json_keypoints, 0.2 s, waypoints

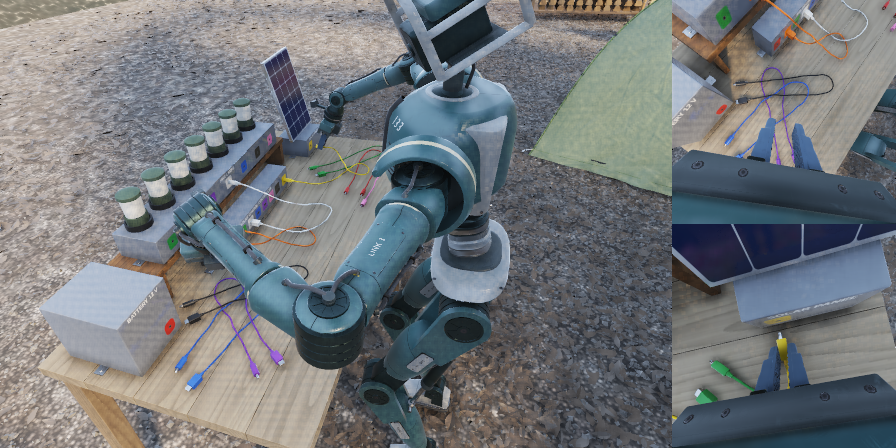R 523 -557 43, 39 0 -92, -2 -100 -1, 12. L 420 307 224, 20 -42 -89, -91 -41 -1, 25. Base. Camera -19 859 813, 27 -75 -61, -95 -30 -5
{"right": {"points": [476.4, -557.1, 154.0, 522.9, -541.0, 43.5, 522.4, -572.6, 43.2]}, "left": {"points": [395.9, 357.5, 330.3, 399.5, 298.0, 223.7, 440.0, 316.5, 224.1]}, "base": [0.0, 0.0, 0.000]}

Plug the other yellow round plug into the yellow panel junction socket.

{"right": {"points": [488.7, -560.6, 152.9, 535.3, -549.4, 42.4, 535.3, -569.9, 42.2]}, "left": {"points": [396.4, 356.6, 329.5, 399.9, 297.1, 223.0, 440.5, 315.6, 223.3]}, "base": [0.0, 0.7, 0.000]}
